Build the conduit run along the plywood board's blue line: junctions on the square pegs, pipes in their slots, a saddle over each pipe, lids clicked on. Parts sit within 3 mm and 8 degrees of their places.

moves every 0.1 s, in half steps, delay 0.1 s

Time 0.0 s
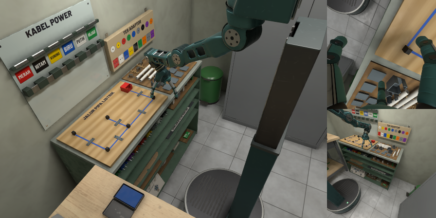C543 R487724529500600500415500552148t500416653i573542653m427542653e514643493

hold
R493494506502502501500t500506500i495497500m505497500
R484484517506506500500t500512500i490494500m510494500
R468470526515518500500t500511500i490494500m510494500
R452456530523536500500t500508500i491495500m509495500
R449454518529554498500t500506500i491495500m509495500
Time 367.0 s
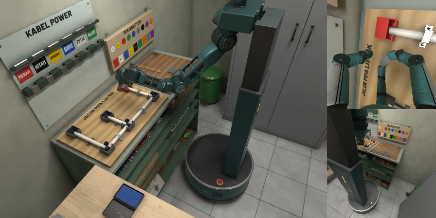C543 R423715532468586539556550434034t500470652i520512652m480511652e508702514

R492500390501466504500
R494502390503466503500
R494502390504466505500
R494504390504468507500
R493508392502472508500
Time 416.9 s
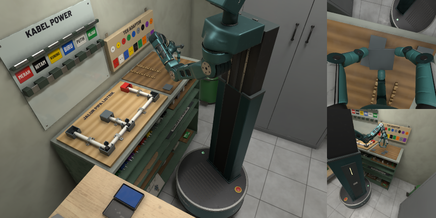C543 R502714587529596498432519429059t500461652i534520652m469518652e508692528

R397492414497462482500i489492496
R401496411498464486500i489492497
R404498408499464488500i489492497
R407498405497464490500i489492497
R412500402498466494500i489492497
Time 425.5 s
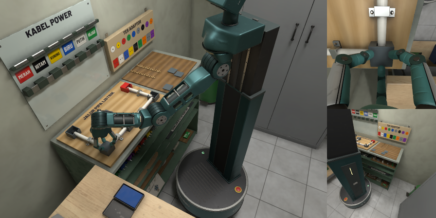C543 R415724430499600501552501415036t500473653i523513652m478513652e482687441

R499502498
Rt500500499
hold
R500502500t500500499m498501500
R502488501t500494500i508504501m493504500
R504468507t500489500i514508500m486508500
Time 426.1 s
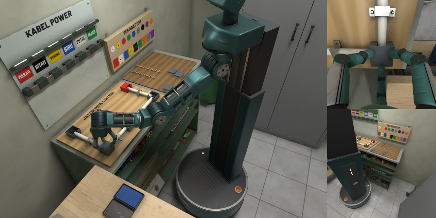C543 R415724430499600501552501415042t500471652i525514653m475515653e482687441

R514454529506498500500t500485500i515509500m486508500
R533454559512496499500t500487500m490506500
R545466587515498496500
R548482607519498495500t500497500
R544492621521502494500
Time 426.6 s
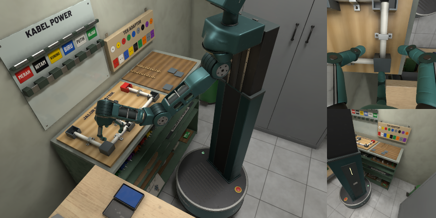C543 R422714444500600509554508416077t500453652i541524653m460523653e483691444

R539496626521508494500
R537496627517514495500
R537496627513518496500
R539496626512522497500
R543498625510524497500
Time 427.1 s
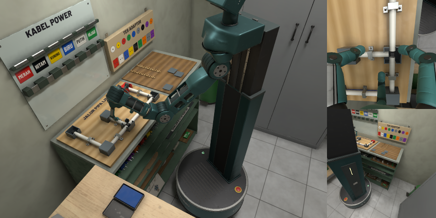C543 R431713475505597523547518413078t500453652i541524653m459523653e487701458

R546500622507524496500
R550498621505526496500
R556498619506528498500
R561500616504530499500
R567500612504530499500
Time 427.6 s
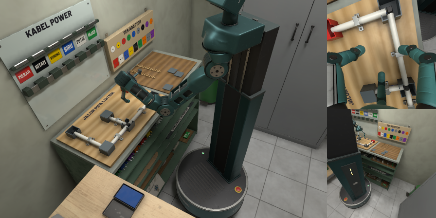C543 R446713511514596526523523405078t500453652i541524653m459523653e490706474

R568500610502530501500
R574500608502530501500
R579500605501532502500
R584500601499532502500
R588502598497532505500
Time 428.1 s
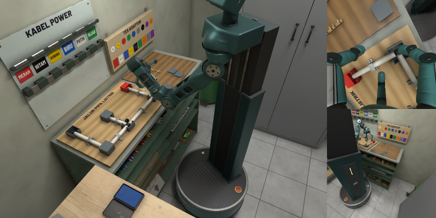C543 R466713540519596522495523403078t500453652i541524653m459523653e496708491

R591502595497530505500
R593502595498530507500
R594502592494530510500
R596504592493530512500
R595506594494526514500
